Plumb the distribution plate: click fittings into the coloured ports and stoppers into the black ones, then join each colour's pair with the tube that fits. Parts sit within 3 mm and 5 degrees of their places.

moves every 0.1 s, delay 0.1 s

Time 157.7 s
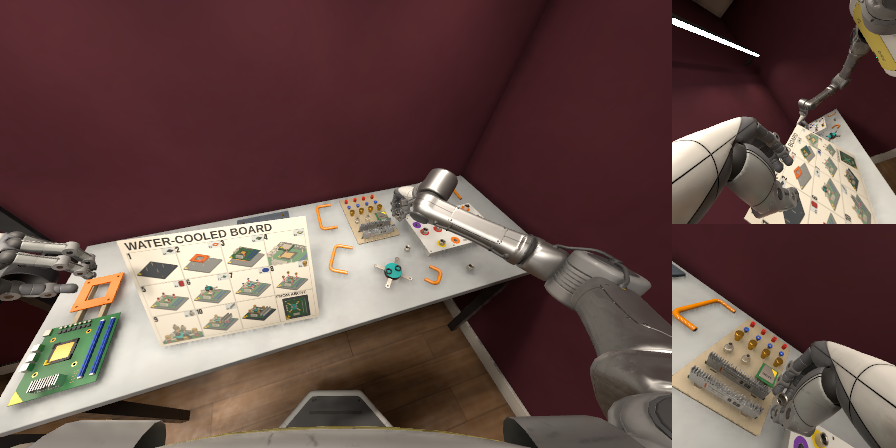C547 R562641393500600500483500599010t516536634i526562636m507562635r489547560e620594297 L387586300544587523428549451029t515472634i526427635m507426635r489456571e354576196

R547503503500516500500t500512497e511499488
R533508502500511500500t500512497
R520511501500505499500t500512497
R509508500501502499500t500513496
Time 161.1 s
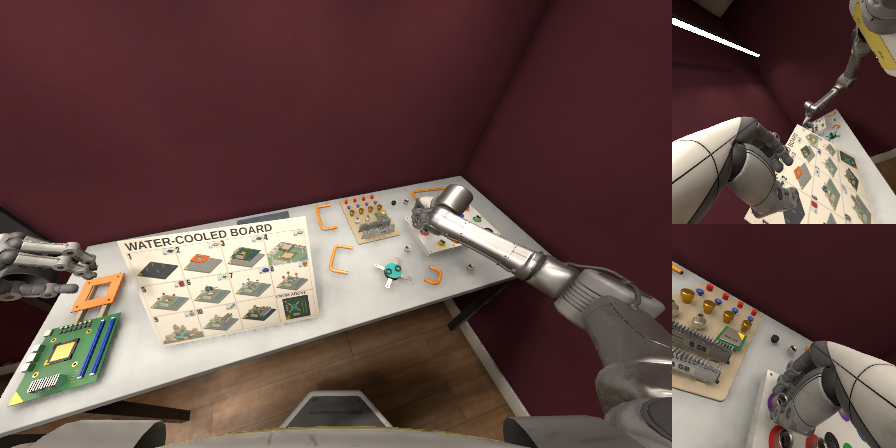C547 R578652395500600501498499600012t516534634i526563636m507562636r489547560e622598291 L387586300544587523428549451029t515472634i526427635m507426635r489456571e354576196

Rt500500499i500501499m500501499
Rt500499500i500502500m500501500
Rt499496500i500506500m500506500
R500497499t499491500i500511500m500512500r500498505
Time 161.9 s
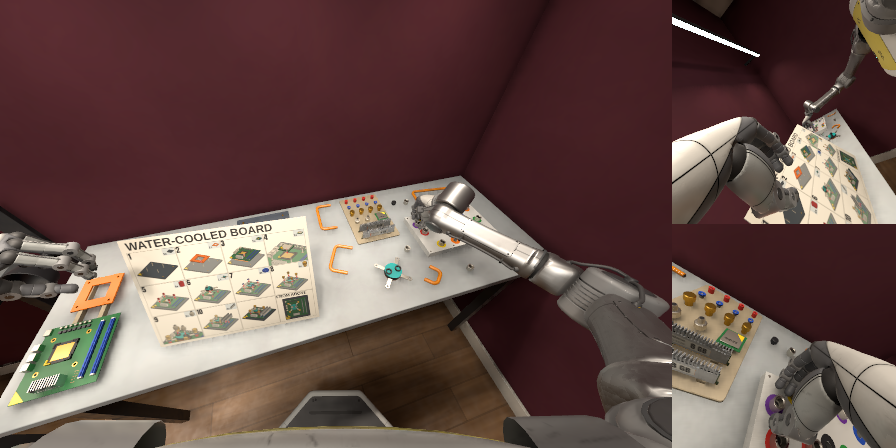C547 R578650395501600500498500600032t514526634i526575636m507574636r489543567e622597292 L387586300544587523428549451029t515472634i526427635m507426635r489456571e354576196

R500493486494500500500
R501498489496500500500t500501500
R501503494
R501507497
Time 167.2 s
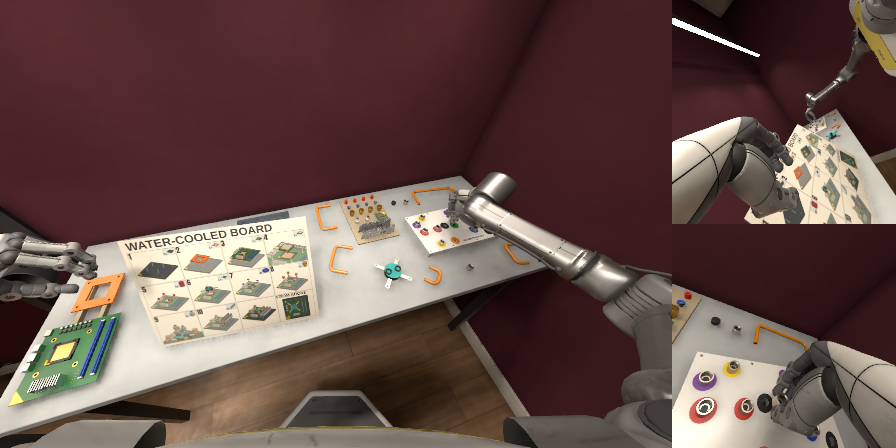C547 R606641392499600499527501596010t516535634i526562636m506562635r489546560e633590284 L387586300544587523428549451029t515472634i526427635m507426635r489456571e354576196

R513511506t500512496
R505508502500501499500t500512496
Rt500512496
Rt500512496
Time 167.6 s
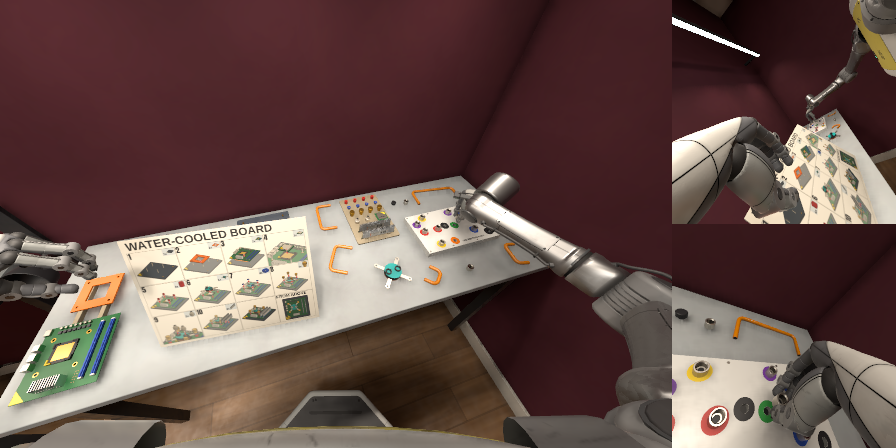C547 R614645395500600499534501594010t516535634i526562636m506562635r489547560e631592286 L387586300544587523428549451029t515472634i526427635m507426635r489456571e354576196

Rt500511497
R500501498501500500500t500511497m500495498
R501505498503500500500t500511497
R501510497505500501500t500512497
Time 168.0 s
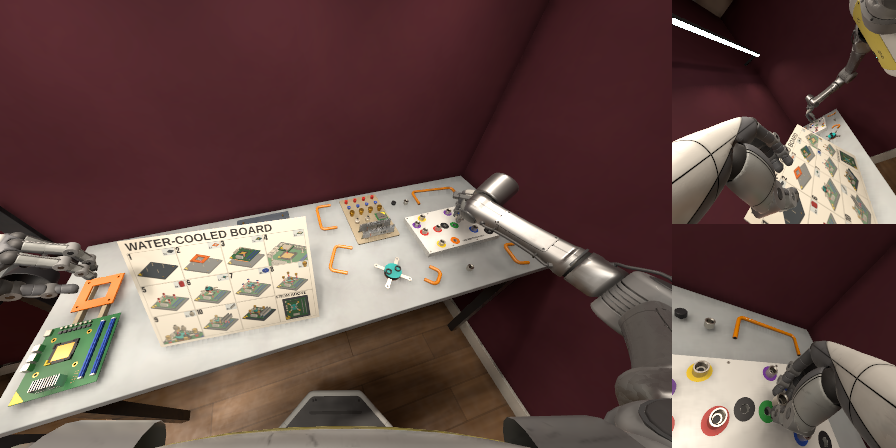C547 R614645395500600500534500594010t516535634i526562636m506562635r489547560e631592285 L387586300544587523428549451029t515472634i526427635m507426635r489456571e354576196

R501512497t500512497
R500510498t500512496
R500508499t500512496
R500506499t500512496
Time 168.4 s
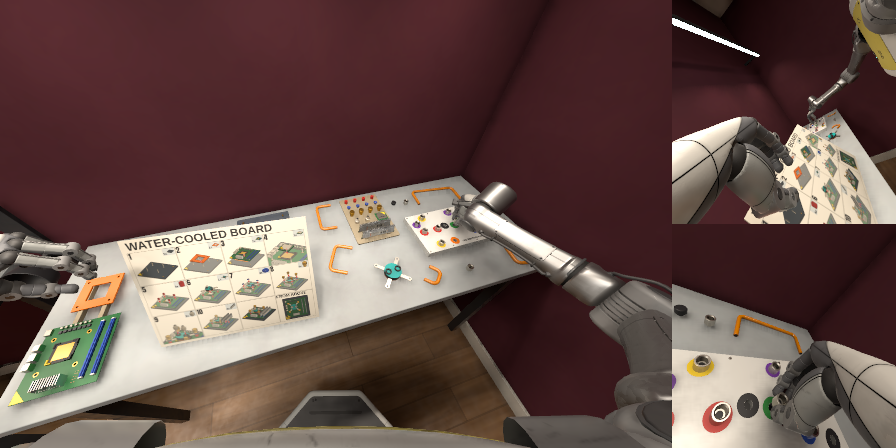C547 R614650395499600504534496594010t516535634i526562636m507562635r489547560e630596283 L387586300544587523428549451029t515472634i526427635m507426635r489456571e354576196

R500504498t499511496
R501504498t499511496
R501503499t499511497
R500503499t499511497
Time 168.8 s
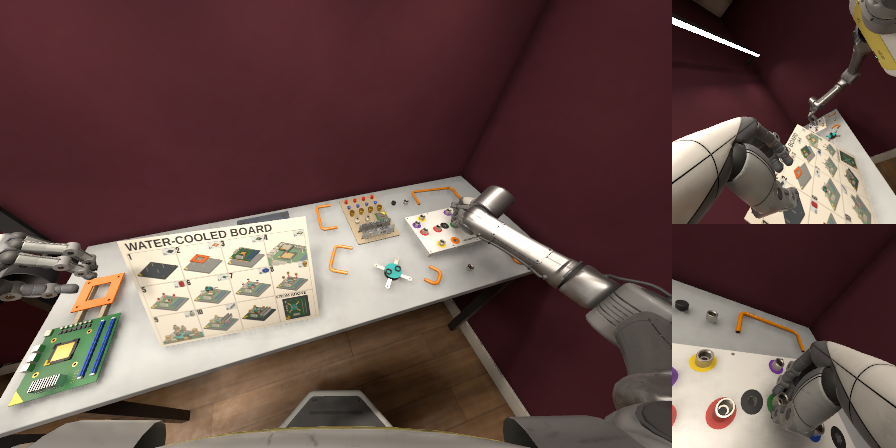C547 R614652395499600504534496594010t516536633i526562636m507562635r489547560e630597283 L387586300544587523428549451029t515472634i526427635m507426635r489456571e354576196

Rt499511497
R500501499t499511497
Rt499511497
Rt499511497
Rt499508498i499495498m500496498
R500501499501498500500t500503499i500498499m500499499
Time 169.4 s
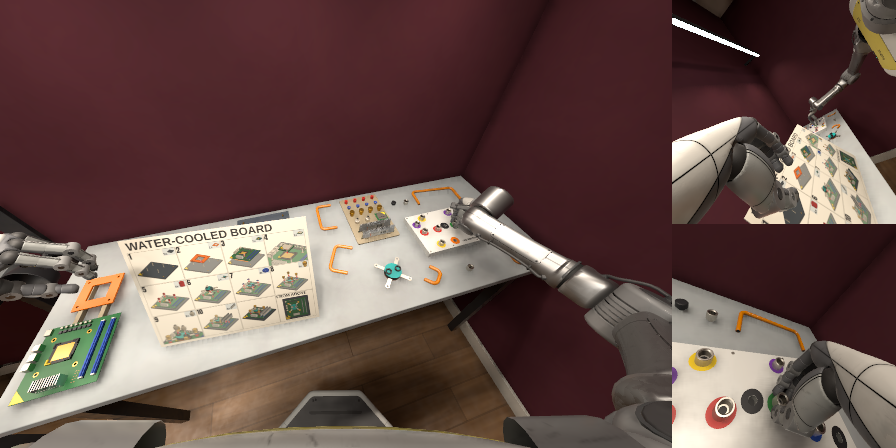C547 R614653395499600504534496594010t516536634i526562636m507562635r489547560e629597283 L387586300544587523428549451029t515472634i526427635m507426635r489456571e354576196

R500501499501496500500t500499500i500501500m500501500
R500501499500497500500
R501501499t500499500i499501500
Rt500498500m500501500
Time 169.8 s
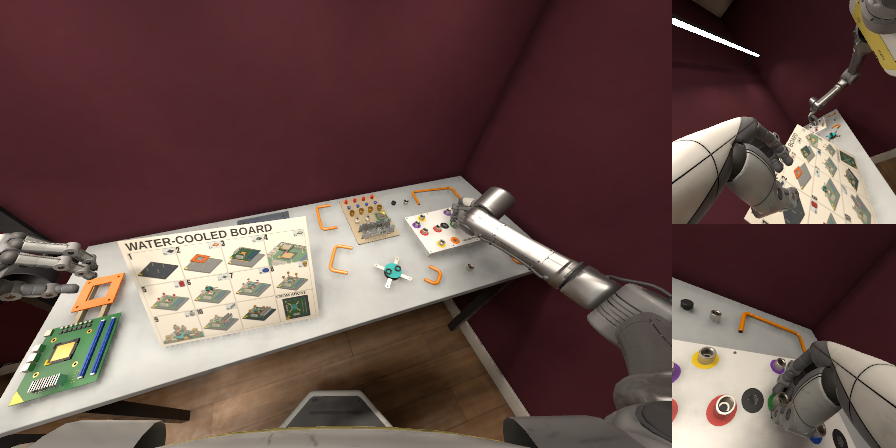C547 R614653395499600505531496595012t516535633i526564636m507564636r489547560e630596283 L387586300544587523428549451029t515472634i526427635m507426635r489456571e354576196

R501500499t499496500i500503500m500503500
R501499499t498491501i500509500m500510500r500498503
R500497499t498489501i500510500m500511500r500497507
R500492499498502499500t498489501i500506500m500506500r500497507
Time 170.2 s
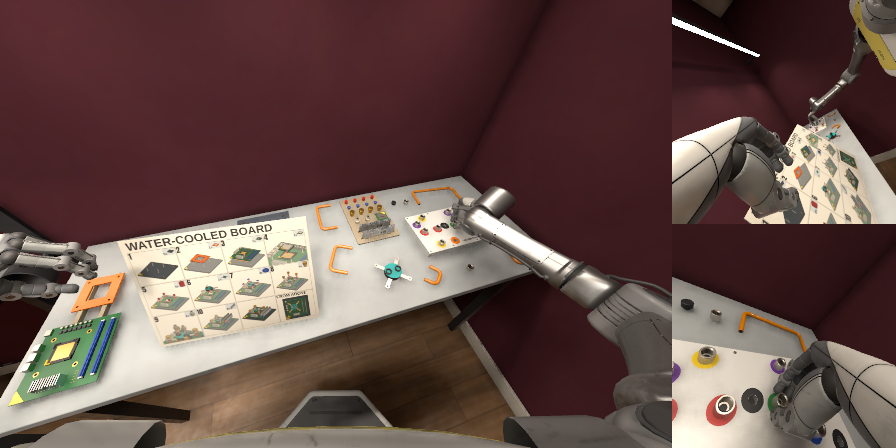C547 R614653395499600504531496595020t516532633i526568636m507568636r489546561e630596282 L387586300544587523428549451029t515472634i526427635m507426635r489456571e354576196

R500487499495504499500t499495500r500499506
R498486493493503501500t500502500i500499500m500499500r500500504
R496489488492501502500t501505500m500499500r500500503e505487505
R496495488t501505500e505491501
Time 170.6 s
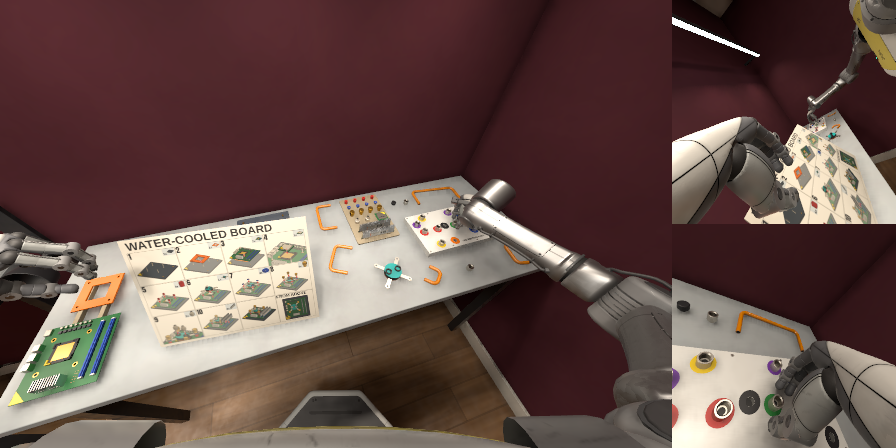C547 R613648393499600497534503594033t514524634i526574636m507574636r489544570e631592285 L387586300544587523428549451029t515472634i526427635m507426635r489456571e354576196

R498500492498500501500
R499505496
R500509498
R501512498
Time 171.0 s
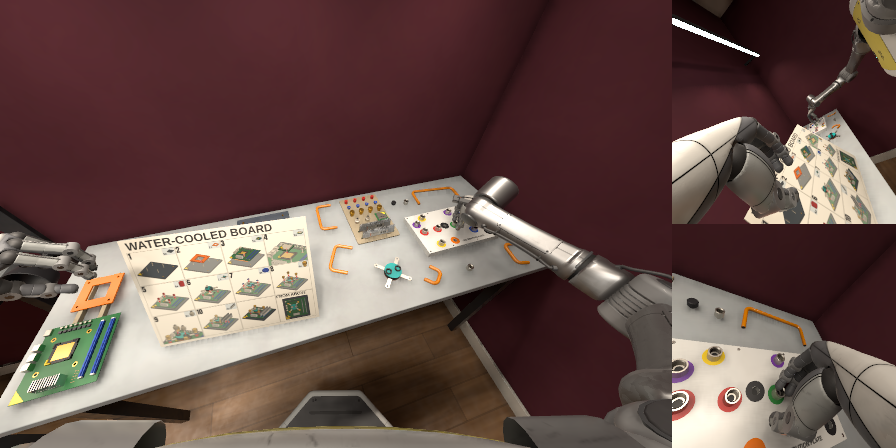C547 R612648390498600494534507594029t515528634i526573636m507573635r489544571e632591284 L387586300544587523428549451029t515472634i526427635m507426635r489456571e354576196

R501516498i500501500
R501517497i500502500
R500516497i501503501
Ri501504501
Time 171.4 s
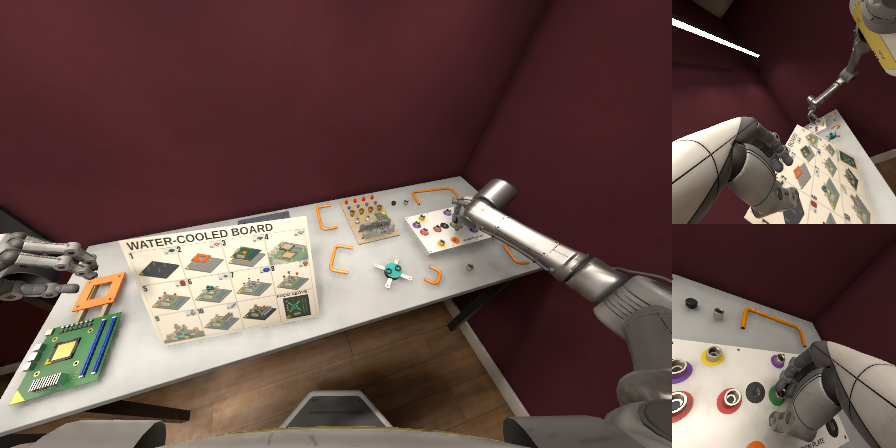C547 R613649392498600496534504594027t515528634i525571634m506572634r489544571e632593285 L387586301544587523428549451029t515472634i526427635m507426635r489456571e355576197

R500515496i501505502m501503502
R500513496i501506502m501504502
R500505496m501505502
R498495498t500498500i501508502m501506502
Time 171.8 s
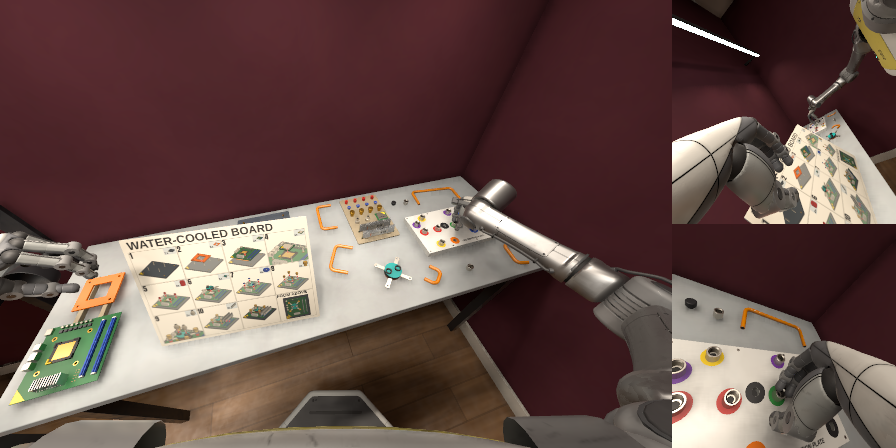C547 R613649392498600496535504594027t515528634i525571634m507572634r489544571e632593285 L387586301544587523428549451029t515472634i526427635m507426635r489456571e355576197

R492483507498499500500i501508502m501505502
R485473517500497500500t500499500i500503501m500502501
R476479525501496500500i499498499m499499499
R469491532501496500500i499496499m499498499
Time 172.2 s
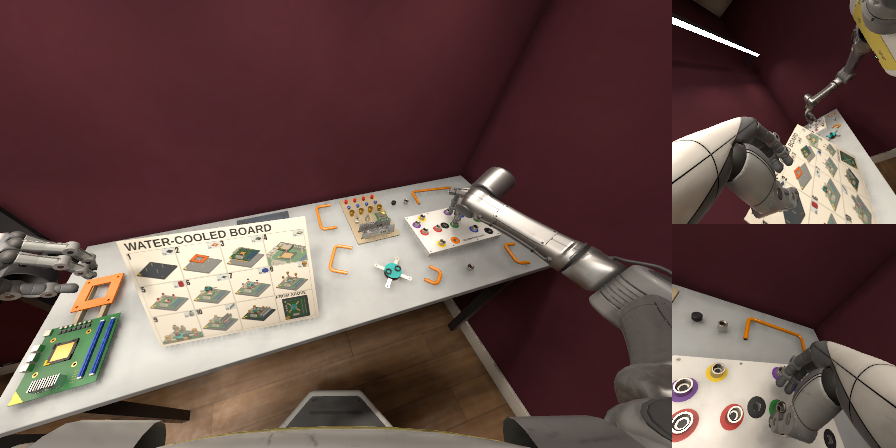C547 R606641397498600495531506595034t515527634i526577636m507577636r489544571e628590291 L387586300544587523428549451029t515472634i526427635m507426635r489456571e354576196

R466498536501496499500
R467499537502496499500m500499500
R467500536503496500500
R467499535503496500500
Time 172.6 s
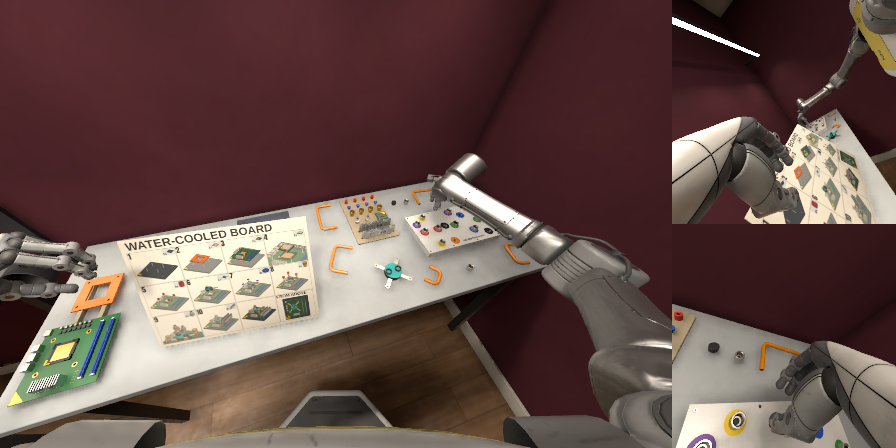C547 R593641411499600496526504596032t515527634i525575636m507575636r489544571e617591302 L387586300544587523428549451029t515472634i526427635m507426635r489456571e354576196

R467499535502496499500e460493532
R468500535503496499500e458492531
R473507530503496499500e460496524
R480516522502497500500e464499516
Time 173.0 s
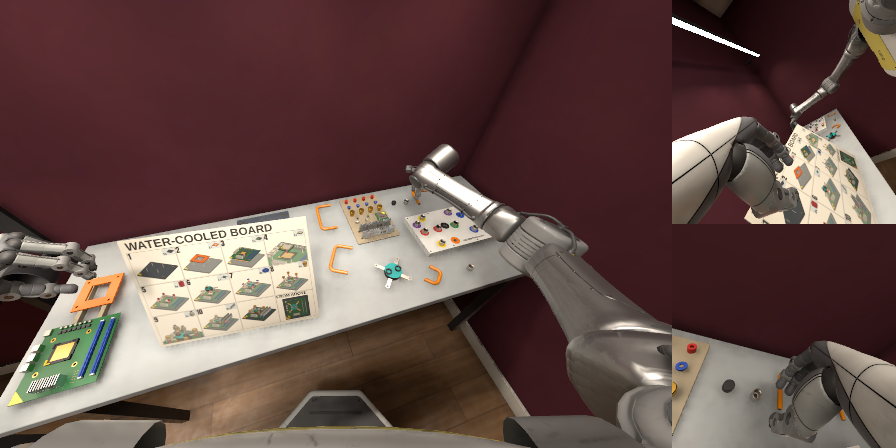C547 R579642427500600498520502598032t515527634i525575636m507575636r489544571e601588316 L387586300544587523428549451029t515472634i526427635m507426635r489456571e355576195

R490519511502498500500
R498518503
R502511499
hold
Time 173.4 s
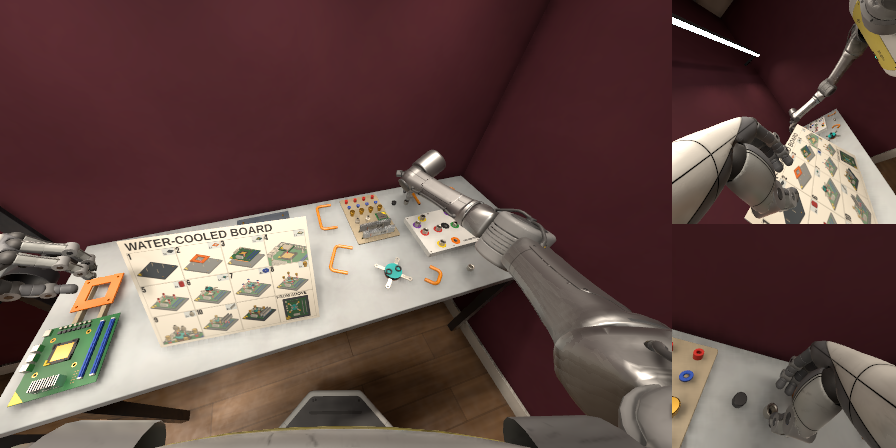C547 R575649432500600499518501598032t515527634i525575636m507575636r489544571e590589320 L387586300544587523428549451029t515472634i526427635m507426635r489456571e355576195

R501500499
hold
hold
hold
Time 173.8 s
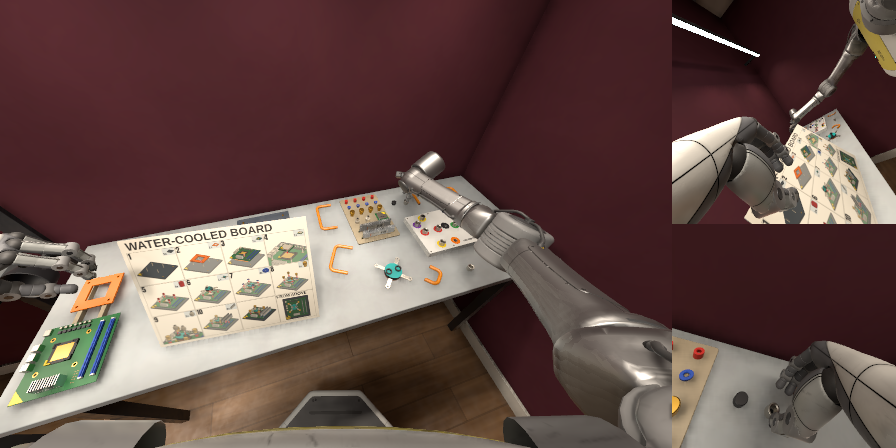C547 R575650432500600500518500598032t515527634i525575636m507575636r489544571e590589320 L387586300544587523428549451029t515472634i526427635m507426635r489456571e355576195

hold
hold
R502499498
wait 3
R502503498
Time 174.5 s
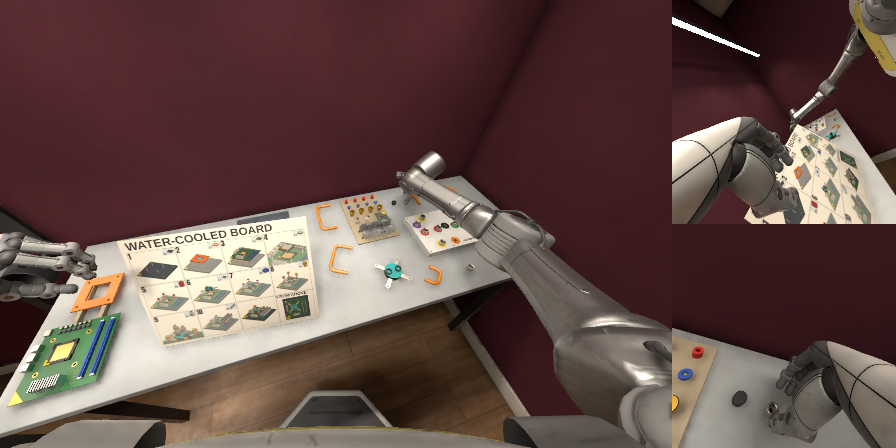C547 R576650432500600500518500598032t515527634i525575636m507575636r489544571e590590320 L387586300544587523428549451029t515472634i526427635m507426635r489456571e355576195

R503507497
R503511498
R502512499t500501500i500498500m500498500
R501512498t501504500i500495500m500494500
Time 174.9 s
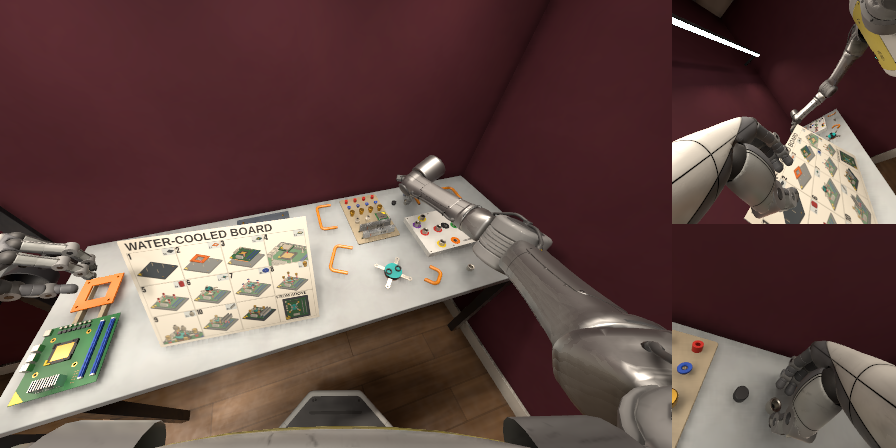C547 R576653431500600500518500598032t515527634i525575636m507575636r489544571e589591320 L387586300544587523428549451029t515472634i526427635m507426635r489456571e355576195

R501511498i500495500
R500507499t501504500i500495500m500494500
R501503499t501504500i500495500m500494500
R501501499i500495500m500494500
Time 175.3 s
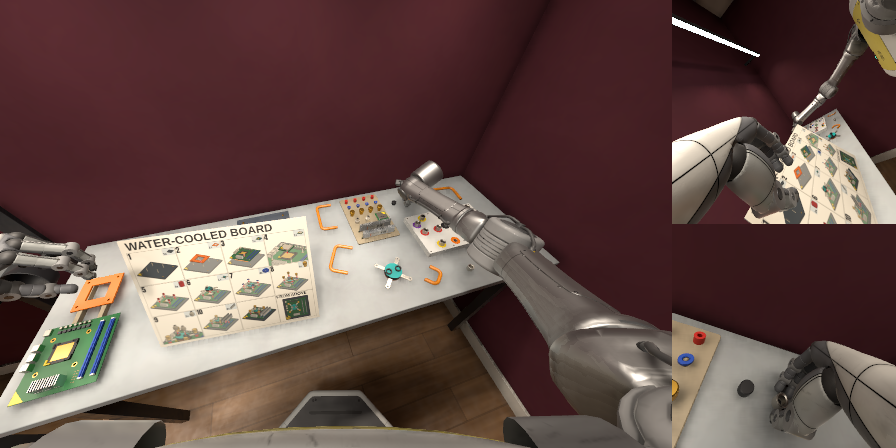C547 R576658431500600500518500598019t516532634i525568636m507567636r489544571e587592320 L387586300544587523428549451029t515472634i526427635m507426635r489456571e355576195

Rt501504500i500494500m500494500
Rt501504500i500494500m500497500
Rt500501500i500498500m500498499
R501498498t500505499i500498499m500496498
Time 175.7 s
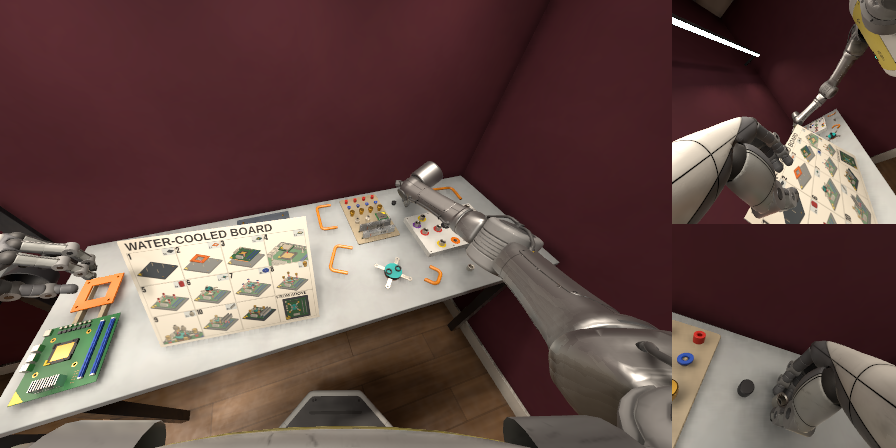C547 R576658431500600500518500598014t516533635i526563636m507563636r489544571e587593320 L387586300544587523428549451029t515472634i526427635m507426635r489456571e355576195

R501490498t501511497i499496498m500494497r500500497
R502479498t501514496i499494498m499493497
R504466498500502500500t501513496i499494498r500500497
R508460495500505500500t501514496i499493498m500492497r500500497
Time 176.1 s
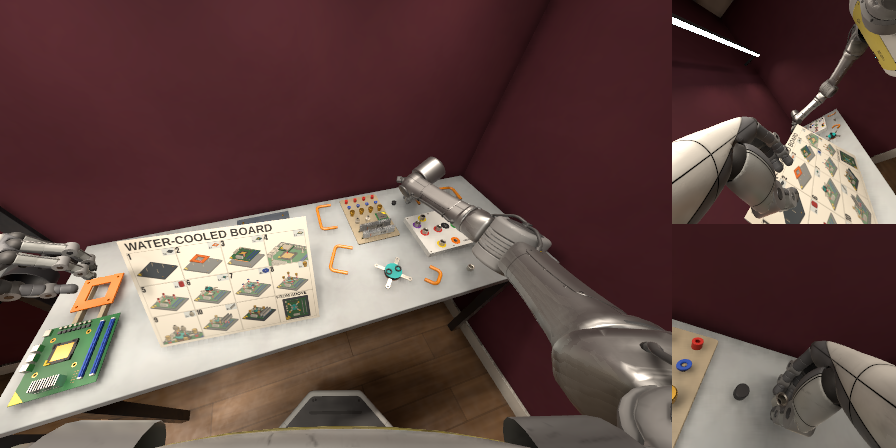C547 R577652431500600500518500598012t516535634i526563636m506562635r489544568e589592319 L387586300544587523428549451029t515472634i526427635m507426635r489456571e355576195

R521468489500507500500t501513496m500493497r500500497
R535482483500508501500t501513496i498492497r500500497
R544493480500508501500t501513496r500501497e532499483
R546498478499508500500t501513496r500501497e531498482
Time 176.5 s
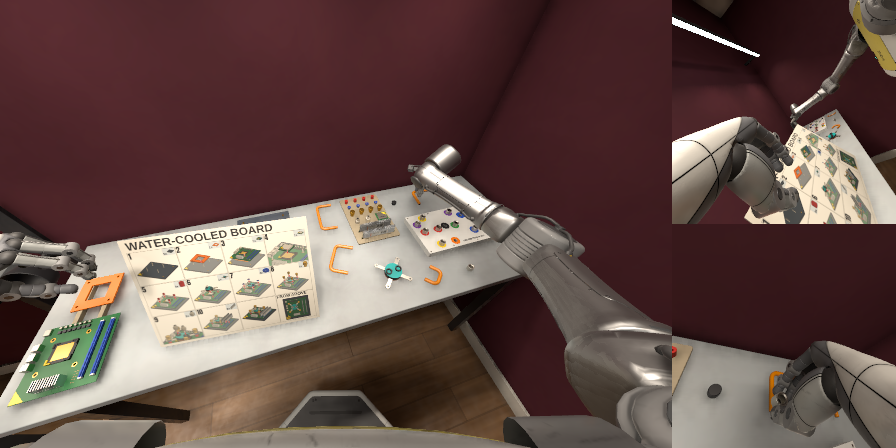C547 R587641426500600501528499596011t516535634i526563636m507561635r489544565e600589316 L387586300544587523428549451029t515472634i526427635m507426635r489456571e355576195

R545500478499508500500t501513496r500501497
R544499478500508500500t501513496r500501498
R545499478500508500500t501513496
R544500479500508500500t501513496r500502499
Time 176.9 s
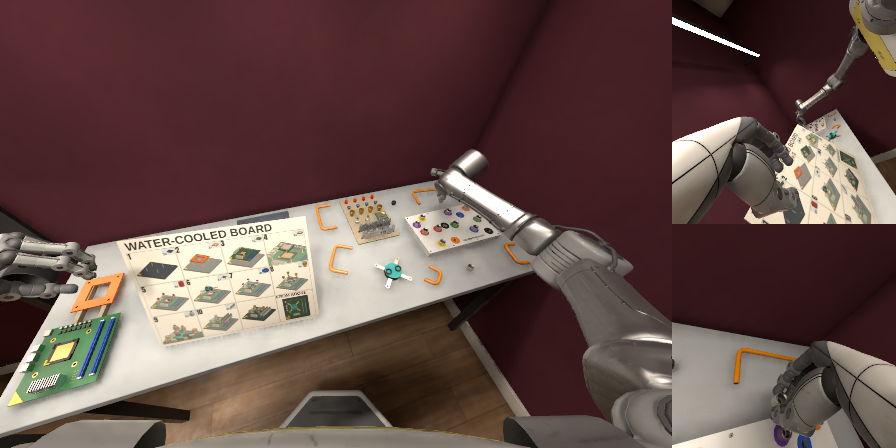C547 R606641417500600500540500592011t516535634i526563636m507561635r489545561e613589307 L387586300544587523428549451029t515472634i526427635m507426635r489456571e355576195

R540501481500507500500t501513496
R535503483499507500500t501513496
R524507488t501513496
R512511493500502500500t501513496
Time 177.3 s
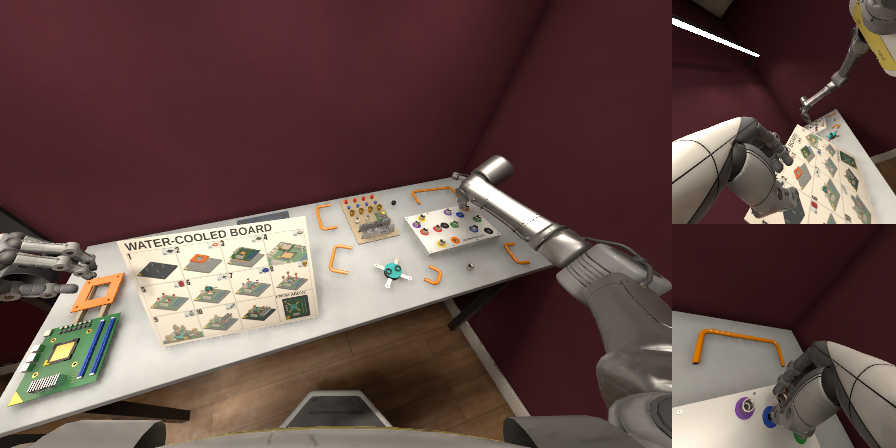C547 R622642409500600500549500587011t516535634i526563636m507561635r489547560e621589299 L387586300544587523428549451029t515472634i526427635m507426635r489456571e354576196

R505508497t501513496
Rt501513496
Rt501513496
Rt501513496
Rt501513497m500494498
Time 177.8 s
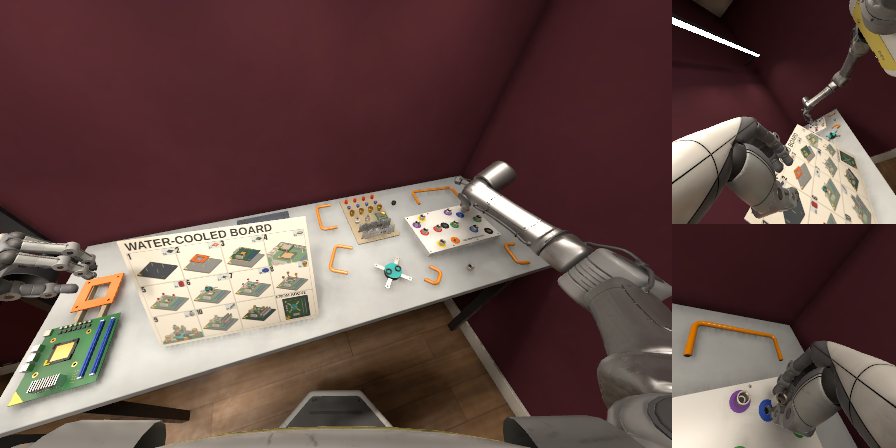C547 R624645408500600500550500587011t516535634i526563636m507561635r489547560e622591297 L387586300544587523428549451029t515472634i526427635m507426635r489456571e354576196

Rt501513497
Rt501513496
R499499499t501514496
Rt501514496
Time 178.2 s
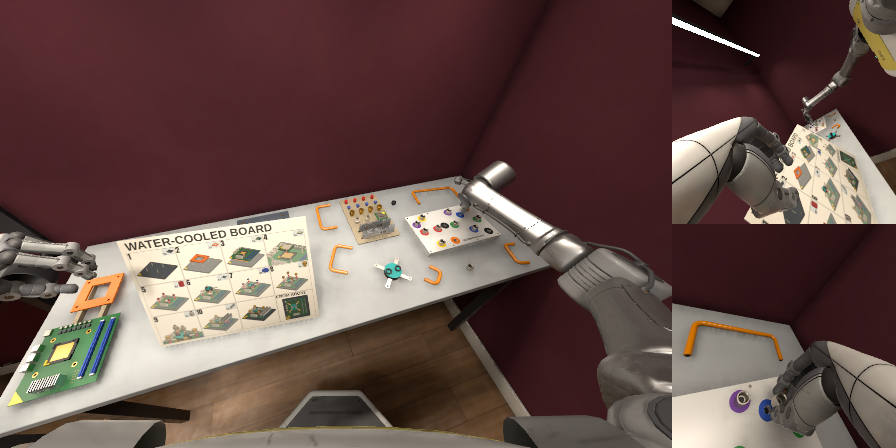C547 R624645408500600500550500587011t516535634i526563636m507561636r489547560e622591297 L387586300544587523428549451029t515472634i526427635m507426635r489456571e354576196

Rt501513496
Rt501513496
Rt501513496
R501502499t501513496
R503508499501500500500t501513496
R503512499t501513496e498503499
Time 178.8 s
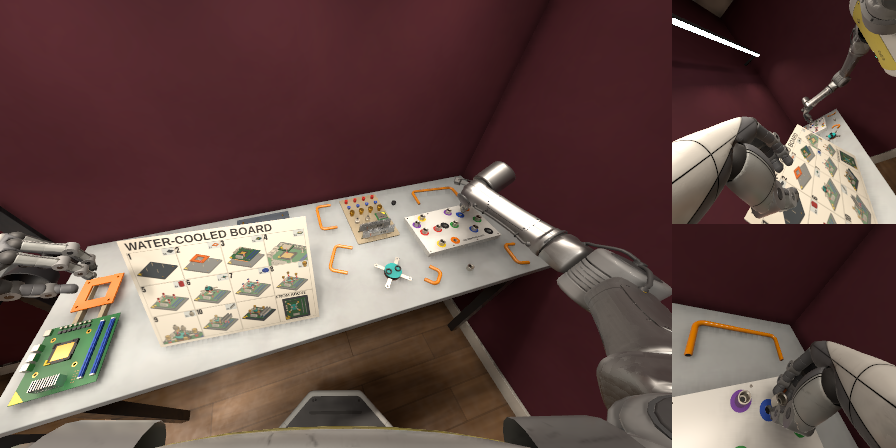C547 R624646408500600500550500587011t516535634i526563636m507561636r489547560e622591297 L387586300544587523428549451029t515472634i526427635m507426635r489456571e354576196

R502511499501500500500t501513496
R501508499t501513496
R500506499t501513496
R500505499t501513496
